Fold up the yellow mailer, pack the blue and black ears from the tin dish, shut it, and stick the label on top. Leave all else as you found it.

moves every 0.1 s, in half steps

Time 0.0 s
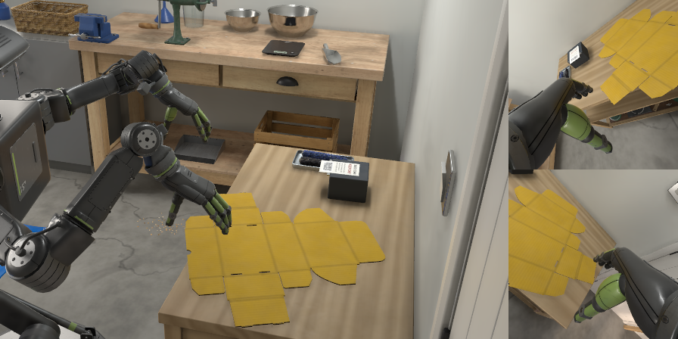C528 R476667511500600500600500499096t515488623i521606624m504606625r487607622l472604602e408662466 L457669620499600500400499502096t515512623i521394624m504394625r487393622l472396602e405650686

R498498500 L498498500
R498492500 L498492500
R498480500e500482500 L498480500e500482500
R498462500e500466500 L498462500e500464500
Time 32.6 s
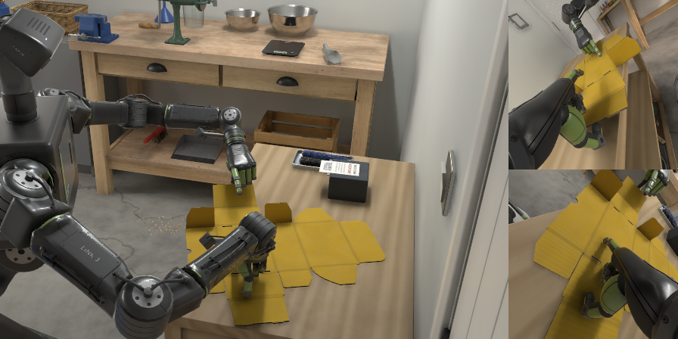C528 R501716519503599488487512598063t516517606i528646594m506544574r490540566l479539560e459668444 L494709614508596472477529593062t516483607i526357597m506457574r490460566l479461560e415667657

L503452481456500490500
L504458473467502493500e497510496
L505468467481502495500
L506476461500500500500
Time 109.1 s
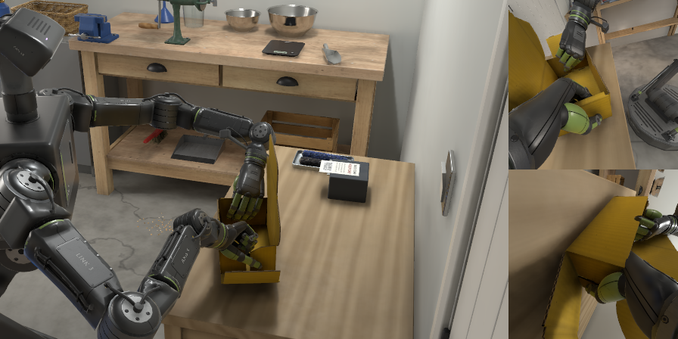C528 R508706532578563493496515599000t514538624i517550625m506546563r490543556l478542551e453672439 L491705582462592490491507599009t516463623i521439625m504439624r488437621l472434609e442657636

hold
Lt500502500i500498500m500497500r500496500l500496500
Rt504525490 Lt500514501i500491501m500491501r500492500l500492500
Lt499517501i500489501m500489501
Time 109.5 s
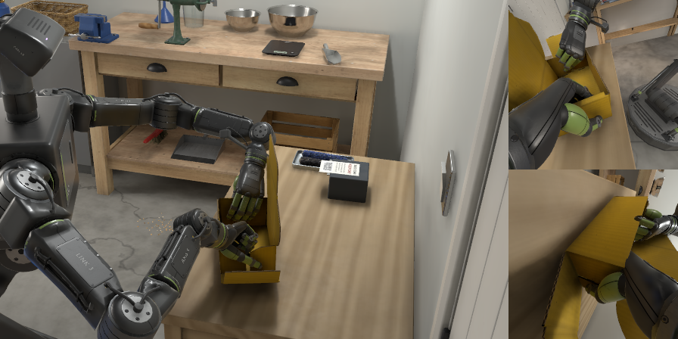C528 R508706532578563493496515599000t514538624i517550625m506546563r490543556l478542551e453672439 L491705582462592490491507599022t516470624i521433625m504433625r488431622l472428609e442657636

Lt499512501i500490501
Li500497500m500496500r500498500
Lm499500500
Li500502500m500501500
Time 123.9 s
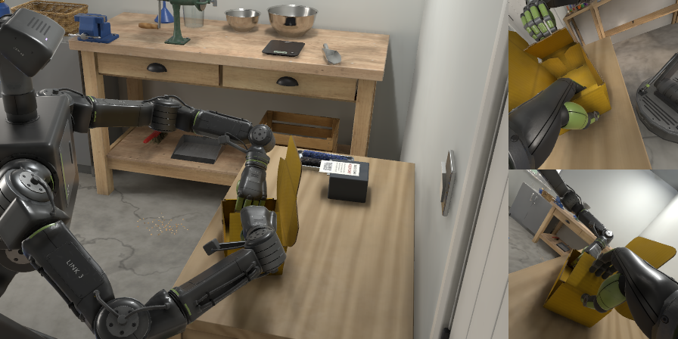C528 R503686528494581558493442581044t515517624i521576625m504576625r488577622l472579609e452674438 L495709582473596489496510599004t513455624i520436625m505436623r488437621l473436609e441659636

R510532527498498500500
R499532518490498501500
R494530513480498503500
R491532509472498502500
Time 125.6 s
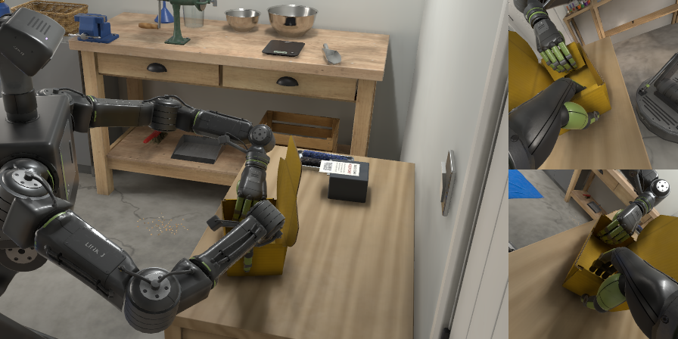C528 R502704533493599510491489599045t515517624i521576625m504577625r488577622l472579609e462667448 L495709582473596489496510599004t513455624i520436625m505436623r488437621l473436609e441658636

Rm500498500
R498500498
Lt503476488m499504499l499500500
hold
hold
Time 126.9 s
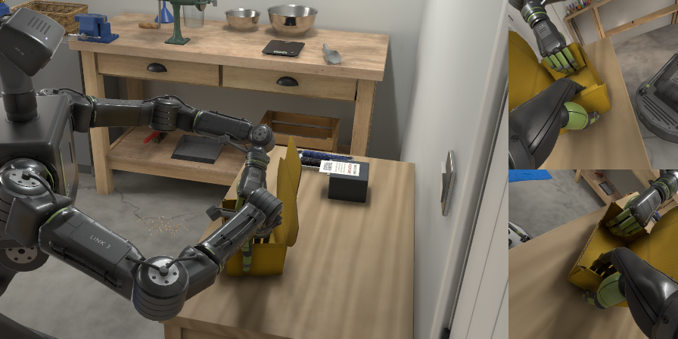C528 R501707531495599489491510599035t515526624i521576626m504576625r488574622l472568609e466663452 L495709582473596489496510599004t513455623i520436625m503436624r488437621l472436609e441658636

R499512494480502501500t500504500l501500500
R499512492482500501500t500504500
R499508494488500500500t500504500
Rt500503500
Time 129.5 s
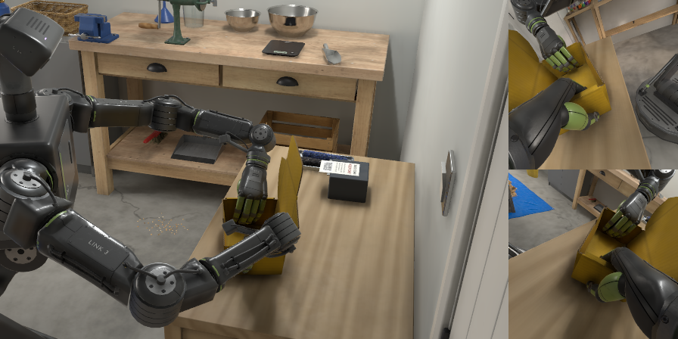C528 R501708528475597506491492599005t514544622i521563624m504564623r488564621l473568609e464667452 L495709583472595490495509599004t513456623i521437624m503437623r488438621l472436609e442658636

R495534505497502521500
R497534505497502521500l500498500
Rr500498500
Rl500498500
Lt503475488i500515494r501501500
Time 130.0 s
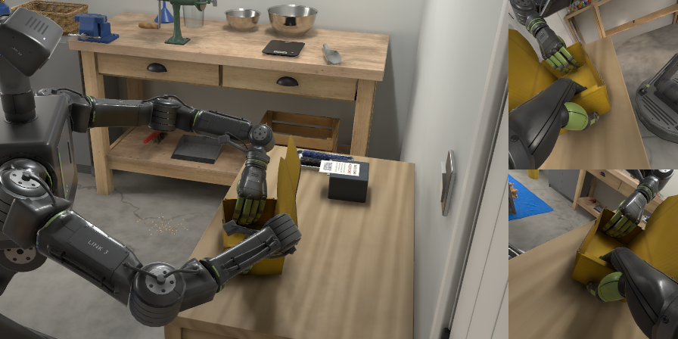C528 R501709529474596506491491599005t514543623i521562624m504563623r488562621l472565609e464667453 L495709583472596490495509599004t512456623i520437624m503437623r488437621l472436609e442658636

hold
Rr500499500
Ri499491497l500501500
hold
Rt504525488r499500500
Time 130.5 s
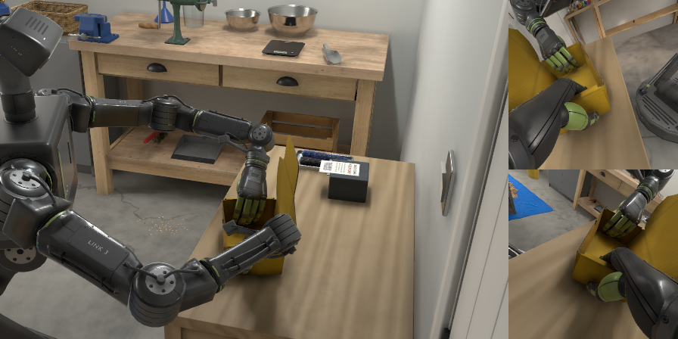C528 R501709529474596506491491599005t514543623i520562624m504563623r488562621l472566609e464667453 L495709583472596490495509599004t512456623i521437624m503437623r489437621l472436609e442658636

Ri500491497l501499500
Lt504477490i500514495
L494518501500500512500t503482492i500512496m501501499
L492524499498500516500t503485494i500510496r499500500
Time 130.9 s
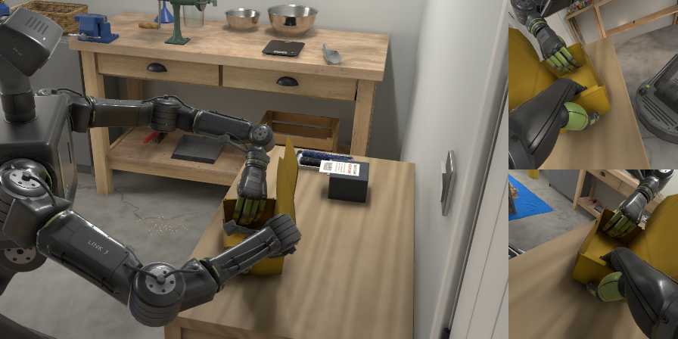C528 R501709529474596506491491599005t514543623i520562624m504563623r487563621l473565609e464667453 L495709583472595489494510599005t512457624i521438624m504437623r489437621l472436609e442659635

L492530499499498518500t502487495i500508497m501500500
L492534499501498520500t505485494i500504499m500498501
R497532505 L492536501501500520500t505485495i500503500r500501500
Lt505486495i500502500
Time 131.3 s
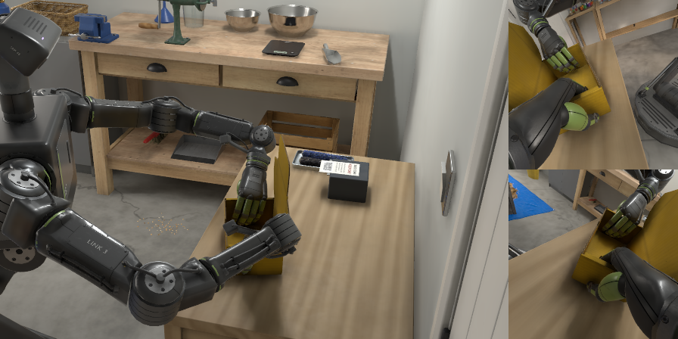C528 R501709529474596506491492599005t514543623i520562624m504563623r487563621l473565609e464667453 L495709582470594488494511599007t512458624i521437625m504435624r488438621l472436609e442659634

Rr501500500
Lt504487495m500499500
Lt504488496
Rr500499499 Li500502499
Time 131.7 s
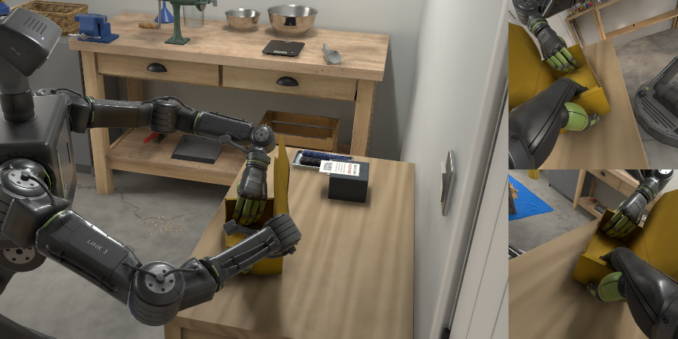C528 R501709529474596506491492599005t514543623i520562624m504563623r488563621l473565609e464667453 L495709582470595488494511599007t512458624i521437625m504434624r488438621l472436609e442659634

hold
Rr500498499
hold
hold
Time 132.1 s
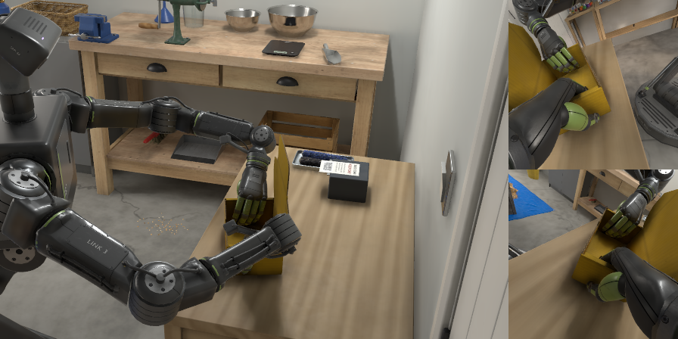C528 R501709529474596506491492599005t514543623i520562624m504563623r488563621l473565609e464667453 L495709582470595488494511599008t512458624i521437624m504434624r488438621l472436609e442659634

R497534505t504520491i500494498m501500500 L492526501t502494498i500501500
Rt503516493i500496499m500501501r500499500 L492520501t499500500i500500501
Rt503514494i500497499l500501500 L492518501t500502500i500498500m500498500r500498500l500498500
Rt503512495i500498499m500502500 Lt501504500i500496500m500495500r500495500l500496500
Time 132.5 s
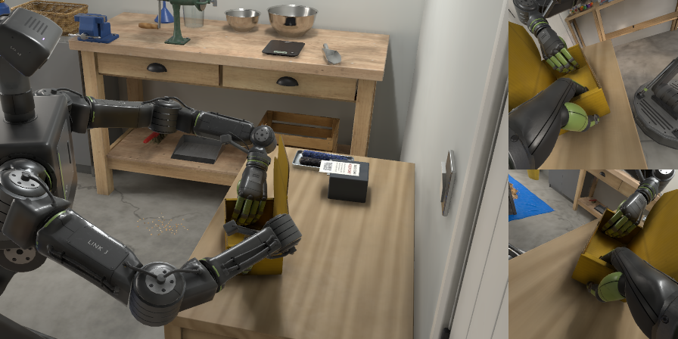C528 R501709529473596506491491599006t514543623i520563624m504564624r488563621l473566609e464668453 L494709582468594488494511599012t511461624i521436625m504433624r488437621l472435609e443659634

Rt502511496i500499499m500502500r499500500 Lt502516500i500489500m500489501r500489500l498489500
R496534503t502510497i500499500 L496518503t503523499i500488501m500489501r500489500l501487500
Rt502509497r500501500 L500498502503498510500t503517500i500493501m500494501l502488499
Ri501500500 L504474499503498506500t502507500i500499500m500501500l503490499
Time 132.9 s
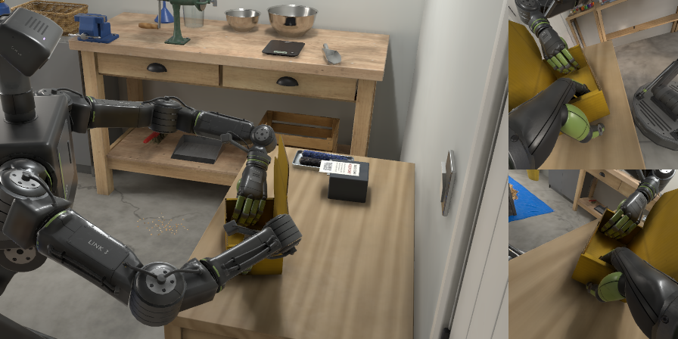C528 R501709529473596506492491599007t514543623i520564624m504566624r487563621l472566609e464668453 L494707582466593488492510599043t514481624i521425626m504423625r488426621l472421609e443659634

Rt502509497 L508452497503498504500i500501500l501499500e505470503
Ri500498499r500499500l500499500 L510436497504496499500l500503500e503464508
L501422496507494495500l500505500e495454521
L493414497507492495500
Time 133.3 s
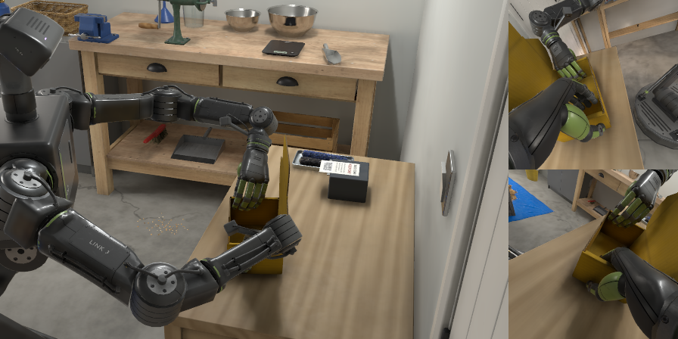C528 R501709530473596507492490599007t515544623i521565624m504566624r487563621l472565609e464668453 L495693581469595491489506599040t515481624i521426626m504425625r488425621l472422609e442652637

L494440501506494497500
hold
L502500500500500500500
hold
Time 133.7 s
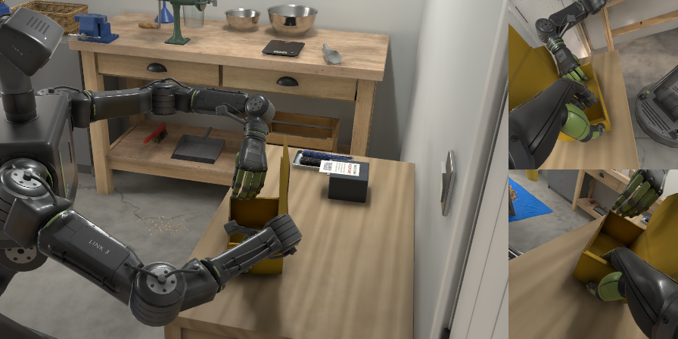C528 R501709530473596507492490599007t515544623i521565624m504566624r487563621l472565609e464668453 L494688581470595491487505599040t515481624i521426626m504425625r488425621l473423609e441648639

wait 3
L504502501
L506502501
hold
L504502499
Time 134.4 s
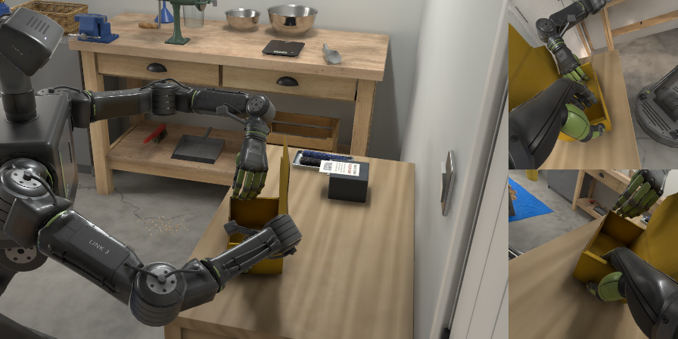C528 R501709530473596507492490599007t515544623i521565624m504566624r487563621l472565609e464668453 L495688581470595491487505599040t515481624i521426626m504425625r488425621l473423609e442648639

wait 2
Lt500501500i500498500
Lt500507501i501491501m500495501r500506498l500502500
Lt500518501i501479501m501485502r500521487l502515497
Lt500526499i502477500m502475501r502533468l505531483
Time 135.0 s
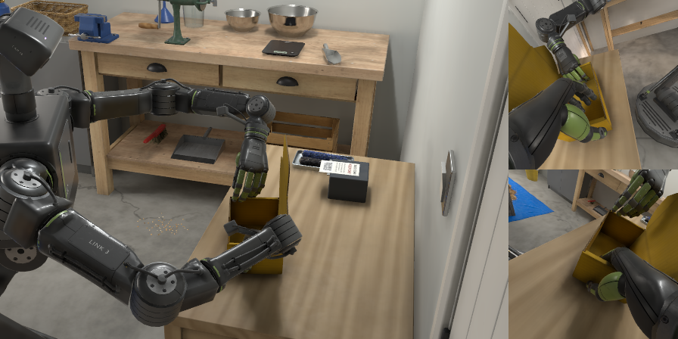C528 R501709530473596507492490599007t515544623i521565624m504566624r487563621l472565609e464668453 L495688581470595491487505599065t515493626i522410627m504415627r488440613l474433607e442648639

Lt500524497i502479497m502475499r502527454l506535462
Lm501483498r502511462l504521457
Lm501492499r501502479l501506473
Li500498500r500500493l500500490
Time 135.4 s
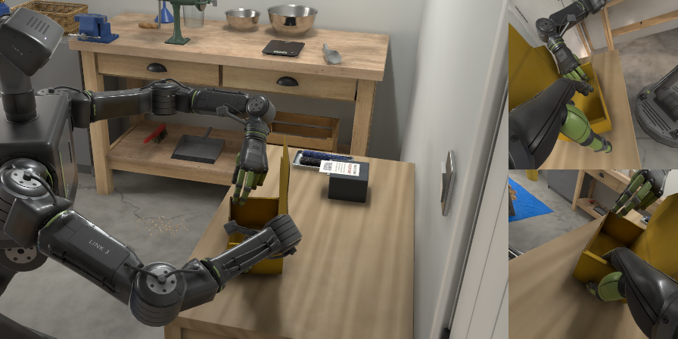C528 R501709530473596507492490599007t515544623i521565624m504566624r487563621l472565609e464668453 L495688581470595491487505599096t515512623i524395624m506394625r490460569l479461563e442648639

Lr500500498l501500498
Lr500500498l501500498
hold
R495532497t502510496i500496499m500499500 L500494502500496498500t500485502i500508501m500509500r500500499l500499497
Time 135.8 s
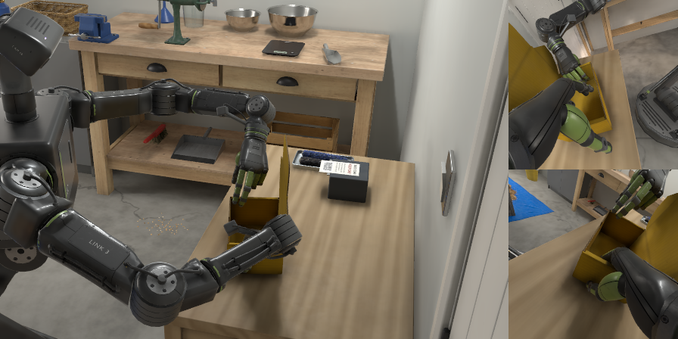C528 R501709530473596507492490599007t515544623i521565624m504566624r487563621l472565609e464668453 L495688581470595491487505599096t515512623i524395624m507394625r490460566l479461561e442648639

R495526497494500515500t502515494i500493499m500498500r500498500 L494476503501480490500t500482502i500512501m500512500
R495520497496500513500t502516493i500492498 L487458506499468482500t500484501i500513500m500511500l500500499
R498514498497500510500 L483450509499462478500t500488500i500511500m500512500
R498510498497500508500m500498499l501499500 L483450507499460478500t500488500i500512500m500512500
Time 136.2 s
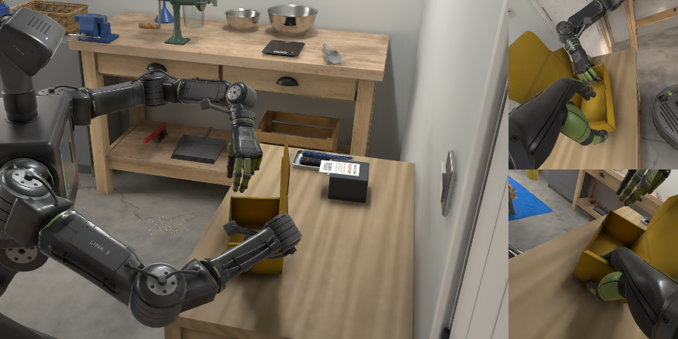C528 R501709530474596507492490599005t516545622i521565625m504565624r487563622l472565609e464668452 L493680582486598486465508593066t515491624i523411625m506410625r490460566l479461560e432645649

L482450505499460478500t500487500i500512500m500512500e439470551
Rl500499500 L482450503499462478500t500488500i500512500m500512500
L486452502499462478500t500492500i500512500m500512500
L494450499499462480500t501498500i500505500m500510500
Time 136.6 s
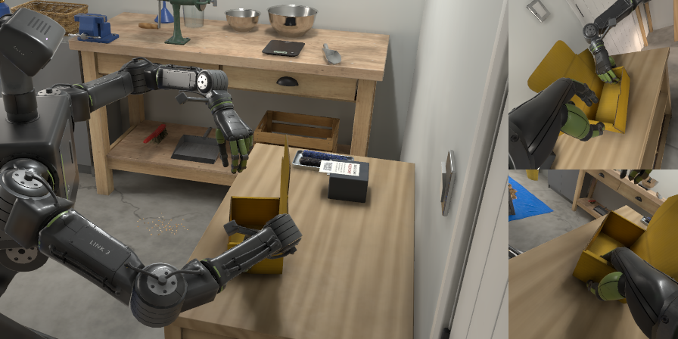C528 R501709530474596507492490599005t515545622i521565625m504565624r487563622l472564609e464668453 L491669583507599484442517580037t515478624i523427625m506425626r490460566l479461560e420639659

L501442496498462486500t501498500i500505500
L513432492499464492500m500501499
L524428486499464496500t500501500i500501500m500501500
L532428483500466498500t500496499i500502499m500503499l500500499
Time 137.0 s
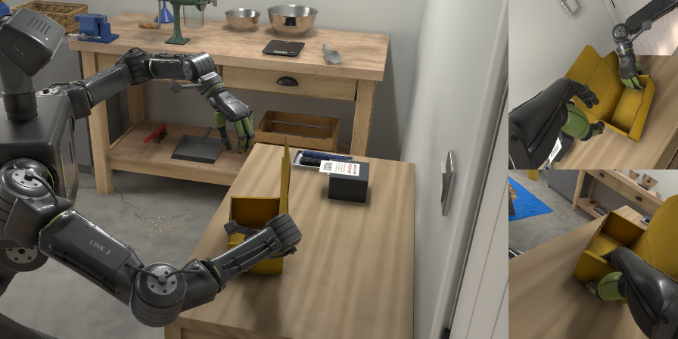C528 R501709530473596507492490599005t515545622i521565625m504565624r487563622l472564609e464668453 L495655581516598487424521562034t515478624i523429625m506429625r490460566l479461560e419632659

L538428482500466500500t500499500i501500500m500501500l500500499e534446469
L540428482500466500500i501500500l500499500
L542428480500466500500i500499500l500500501
L545436477500466500500
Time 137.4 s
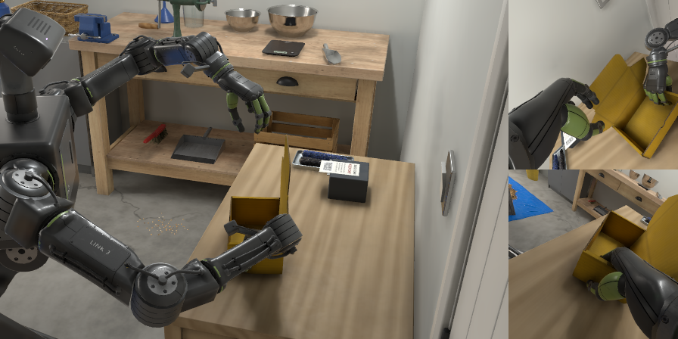C528 R501709530474596507492490599005t515545622i521565625m504565624r487563622l472564609e464668453 L504640578519598491411521541032t515477624i524430625m506430625r490460566l479461560e427621651

L552454468500464500500
L559474459500462500500
L564490452500464500500
L556500455502470498500
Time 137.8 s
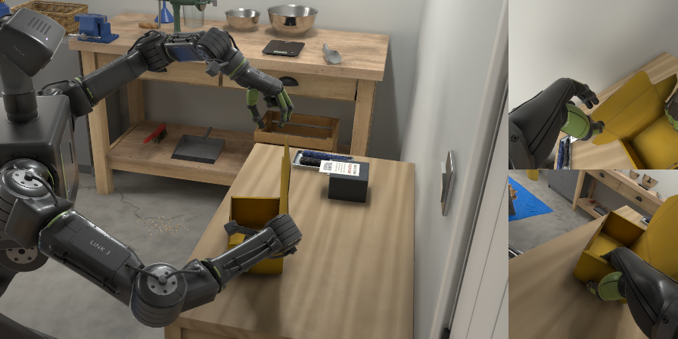C528 R501709530473596507492490599005t515545622i521565625m504565624r487563622l472564609e464668453 L516635569520598496403520516032t515477624i524429625m506430625r490460566l478461560e438613637

L530502473502484498500
hold
L498498502
L498500502500500500500
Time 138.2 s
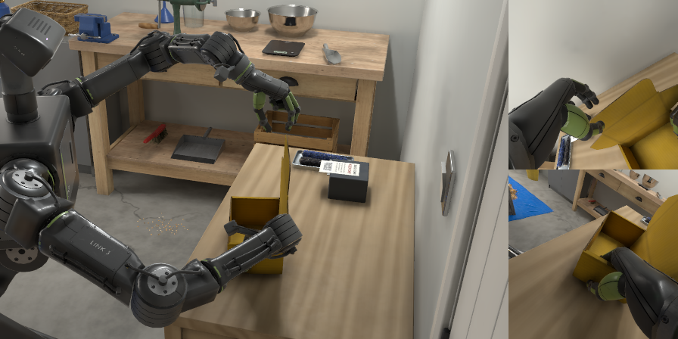C528 R501709530474596507492491599005t515545622i521565625m504565624r487563622l472564609e464668453 L519636567521598498403521512032t515477624i524429625m506430625r490460566l479461560e441612631

hold
L500508500
L506526499e502508502
L512546498500502502500e505516503
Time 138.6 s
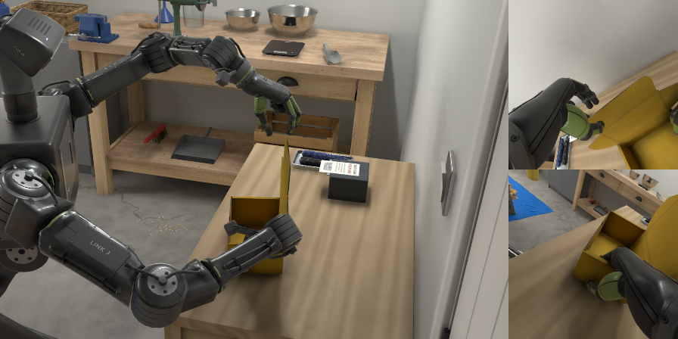C528 R501709529474596507492490599005t515545622i521565625m504565624r487563622l472564609e464668453 L520640567520598498403521512032t515477624i524429625m506430625r490460566l479461560e441613632

L514554498
L512546498
L506526499
hold
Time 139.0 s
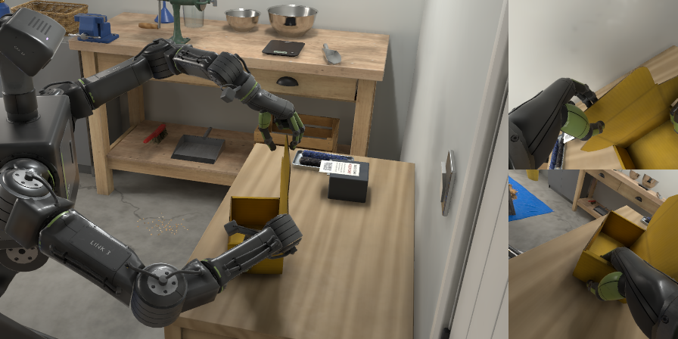C528 R501709529474596507492490599005t515545622i521565625m504565624r487563622l472564609e464668453 L522648567520598498403520513032t515477624i524429625m506430625r490460566l479461560e443617632

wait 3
L498498500
L496496501
hold
hold
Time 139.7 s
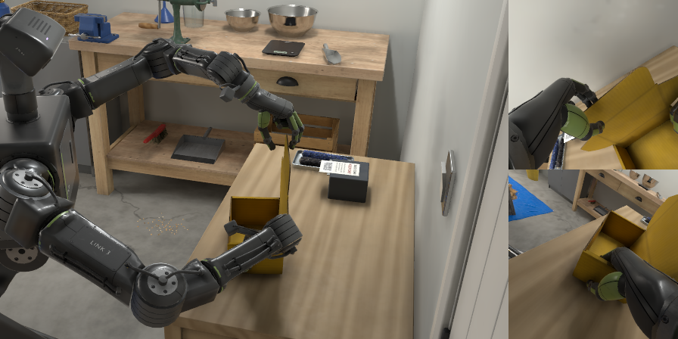C528 R501709529474596507492490599005t515545622i521565625m504565624r487563622l472564609e464668453 L522647567520598498403520513032t515477624i524429625m506430625r490460566l479461560e442617632

hold
Lt500495500i500503500m500504500
hold
Lt500495500i500504500m500504500
Lt500495500i500504500m500504500
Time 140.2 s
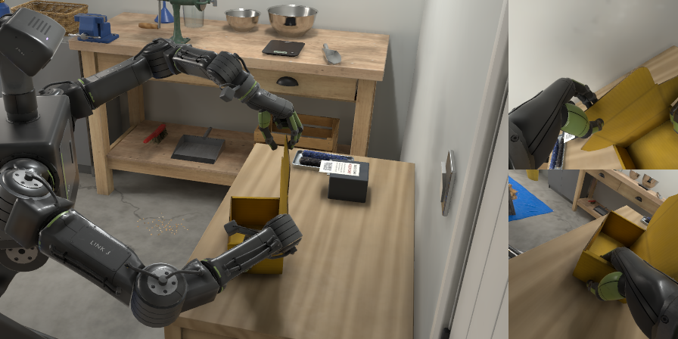C528 R501709529474596507492490599005t515545622i521565625m504565624r487563622l472564609e464668453 L522647567520598498403520513023t515471624i524433625m506434625r490460566l479461560e442617632

Lm500504500
Lt500496500i500504500m500504500
Lt500496500i500504500m500505500
Lt500496500i500504500m500504500
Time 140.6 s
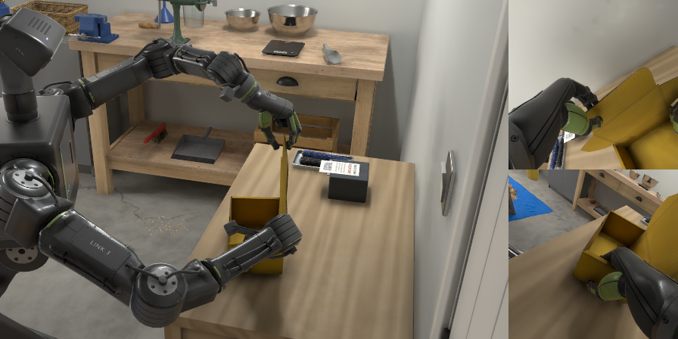C528 R501709529474596507492490599005t515545622i521565625m504565624r487563622l472564609e464668453 L522647567520598498403520513013t516466625i524437625m506439625r490460566l479461560e442617632

Rm500498500l501501500 Lt499496500i500504500m500505500
Lt499495500i500504500m500505500
Lt500495500i500504500m500505500
Lt500495500i500505500m500505500
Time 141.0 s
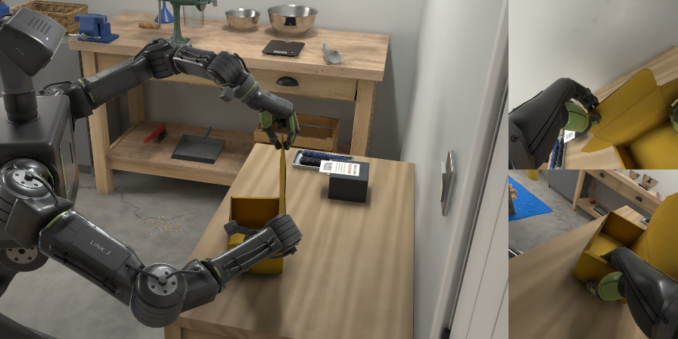C528 R501709529474596507491490599005t515545622i521565625m504565624r487563622l473565609e464668453 L522647567520598498403520513003t515461625i524442625m506445625r490460566l479461560e442617632

Lt500495500i500505500m500505500
Lt500499500i500505500m500500499
Lt500494498i499501499m500502499l500500499
Lt501490496i499502498m499504498r500500498l501500498
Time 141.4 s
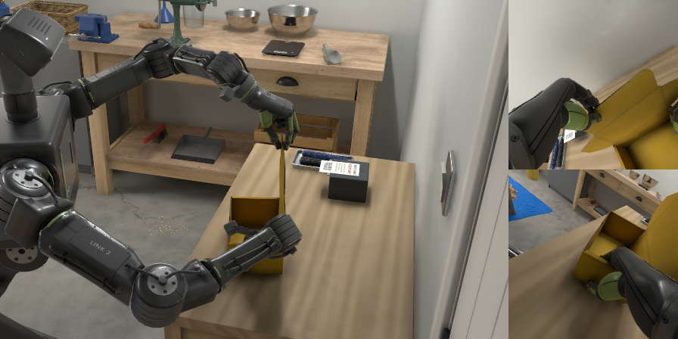C528 R501709529474596507492490599005t515545622i521565625m504565624r487563622l473565609e464668453 L522647567520598498403520513000t515460625i524444626m507446625r490460566l478461560e442617632

Lt501486495i498504498m499506498r500500497l501500497
Rr501497499l500499500 Lt501488496m499506497r500500497
L496502501499500494500i499506498r500500497l501500497
L494508501498500484500r500500497
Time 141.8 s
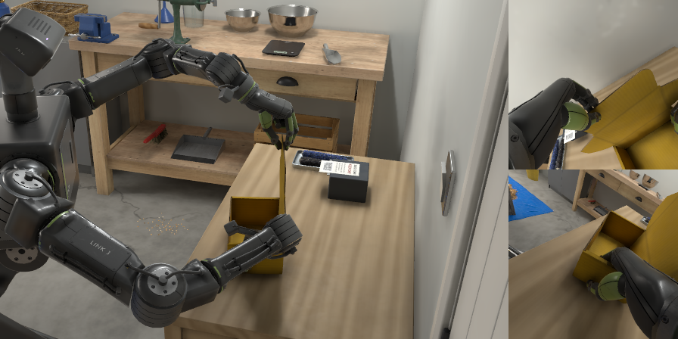C528 R501709529474596507491490599005t515545622i521565625m504565624r488563622l472564609e464668453 L521647567523597497404523513000t515459624i523444625m506446625r490460562l479461556e442617632

L490514503497500478500r500500497l501500498
L490518501497500476500r500500497l500500498
L492528501497500476500
L492538501496500474500m500507497r500499497l500500498
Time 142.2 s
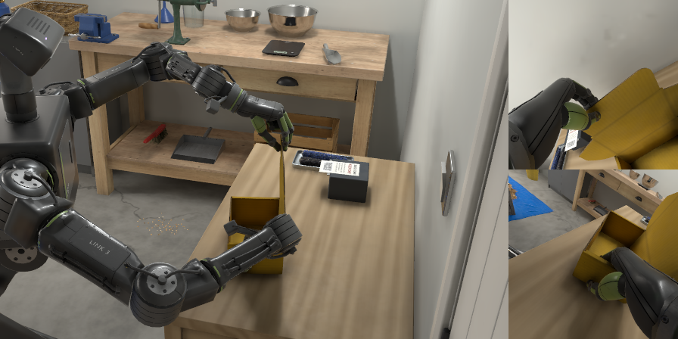C528 R501709529474596507492491599005t515545622i521565625m504565624r488563622l472564609e464668453 L520649567541591495410541512000t515457624i524442626m506445626r491460559l479461554e440621638

L492546501498500472500
L492548501498500470500t500492497i498509497m500509496l500499498
L498550502496500470500e495556519
L508552503496500472500t501491497i498507498m499508497r499499499l500499499e498558512
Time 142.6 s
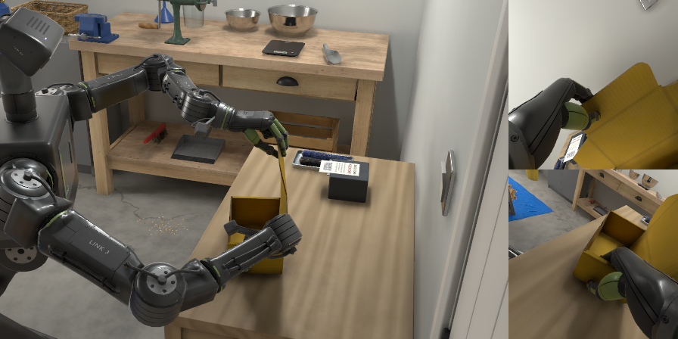C528 R501709529473596507492490599005t515546622i521565625m504565624r488563622l472564609e464668453 L520653567562578492422562510000t516456624i524442626m507444626r490459557l479460552e438630643

L517564504496500474500e503568504
L521576503495500477500
L521576503495502477500r500498500l500499500
L521556503494502475500t500491496i499508497m499510495
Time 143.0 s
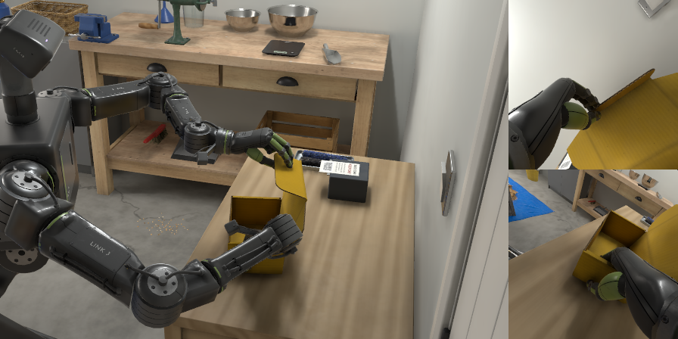C528 R501709530473596507492490599005t516546622i521565625m504565624r488563622l472564609e464668453 L524663567577563490437577509001t516456624i523440626m507441627r490458556l478459551e439644643

R496512499 L516554502496500474500
L516558502497500476500
L516560502496500474500e496564484
L512560502496500472500e495562480
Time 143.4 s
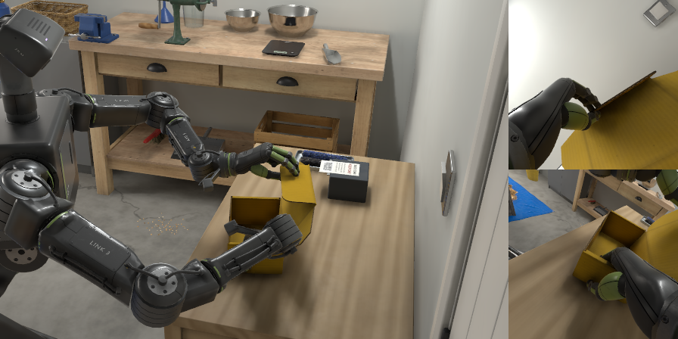C528 R501709529473596507492490599005t515546622i521565625m504565624r488563622l472564609e464668453 L528670567589544489456590506002t516455623i524439626m507438628r490457556l478459551e438658641

L506552501497502478500
L500538500499502492500
Lt500493497r500500499
hold
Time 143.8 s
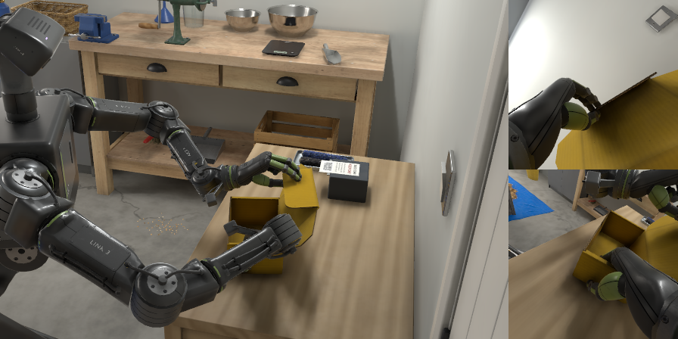C528 R501709529474596507491491599005t515545622i521565625m504565624r488563622l472564609e464668453 L529673567593535488465594505003t516455623i524438627m507437628r490457556l478459551e438664638

hold
Rt501508497i500496499m500499500r500498499 Lt500496499i499506499m500508498
Rt499500500i500499500m500499500r500499500 Lt500499500i500499500m500501500r500500501
Rt500498500i500502500m500502500r500502500l500502500 Lt500502500i500498500m500498500
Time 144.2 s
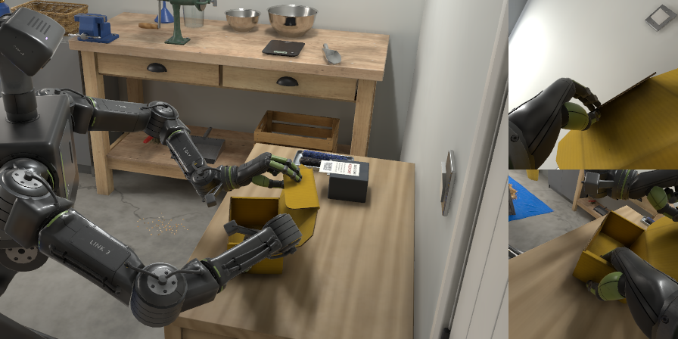C528 R501709530474596507492491599007t515544623i521566625m504565625r488563622l472564609e464668453 L529674567592536488464593505007t516456623i525434627m507434629r490457556l478459551e437664639

Rt500496500i500504500m500505500r500505500l500504500 Lt500504500i500497499m499497499
Rt500482501i500511500m500512500r500510500l500511500 Lt500514500i499494498m499495497r500501502l500501501
Rt500477501i500512500r500510500l500512500 Lt499521501i499489498m499491496l500501504
Ri500506500m500504500l501512499 Li499490498m500493496r500502506l500501503
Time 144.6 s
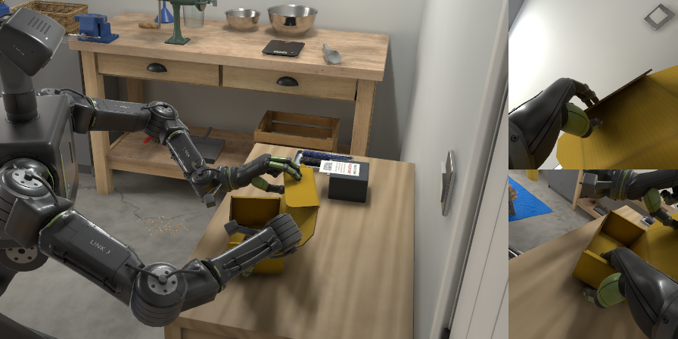C528 R501709530473596507492490599036t515526624i521577625m504576625r488574622l472576609e464668453 L529675567592537488463593505034t515472624i524424625m506423626r490458559l478460554e437664639

Ri500498500l501504500 Li499494498m500497496l501501505
Rt500497501m500498501 Lm500502498r500500504l501501504
Rl500498500 Li500502500m500503499r500500504l501501504
Rt500499500 Li501504501m500504499l500500502
